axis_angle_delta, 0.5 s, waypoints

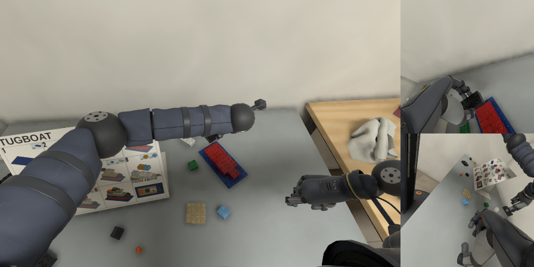R 245 -320 112, 0 -1 -100, 27 96 0, 22, tips 17 21 106, 17 72 107, 6 43 74, -10 40 66, -21 39 59. L 527 -115 128, 3 0 -100, -89 -45 -3, 26, tips 15 -27 124, 25 -67 125, 7 -68 125, -10 -43 56, -22 -41 51. Base. Camera 124 -10 666, 60 -8 -79, -13 -99 0

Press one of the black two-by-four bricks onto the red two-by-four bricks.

right position: 0.0 0.0 0.0; gripper: 2.3; thumb: 0.0 0.0 0.0; index: 0.0 0.0 0.0; middle: 0.0 0.1 0.0; ring: 0.0 0.0 0.0; little: 0.0 0.0 0.0
left position: 0.0 0.1 -6.5; rotation: -0.73 -0.61 -0.32 0.3; gripper: 1.1; thumb: 0.4 -2.8 -1.0; index: -0.3 1.4 -0.4; middle: -0.2 1.6 -0.7; ring: 0.0 0.0 0.0; little: 0.0 0.0 0.0
base: 0.0 0.0 0.0
